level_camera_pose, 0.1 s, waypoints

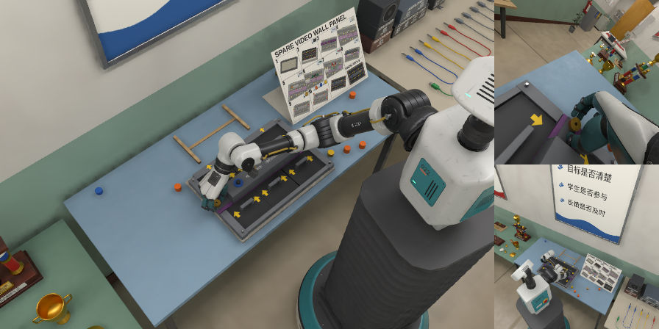R -109 1311 750, 0 100 1, -66 1 -75, 30, tips 15 24 124, 24 69 125, 7 70 126, -10 40 66, -21 39 60. Base. Camera 1367, -1 82 57, 100 1 0
R473828437500600501434501425030t500500500i500500500m500500500r500500500l500500500 B500500500

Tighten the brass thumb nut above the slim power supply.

R472827437500600500455500411030t500499500i501499500l501500500
